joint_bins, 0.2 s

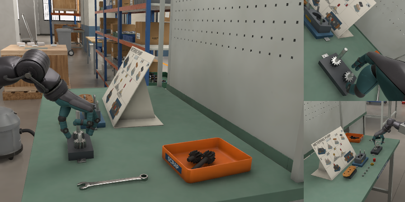R joints 2 101 59 20 -70 -34, 667 52 70, 1 0 -100, 86 51 1, 46, tips 15 17 122, 24 78 123, 7 78 123, -8 32 78, -18 32 70. Torso joints 513. Base. Camera 848 -760 388, 3 96 -26, 100 -2 3

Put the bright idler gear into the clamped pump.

128 121 125 129 135 126 128 128 128 128 128 128 128 128 128 128 128 128 128 128 128 128 128 128 128 128
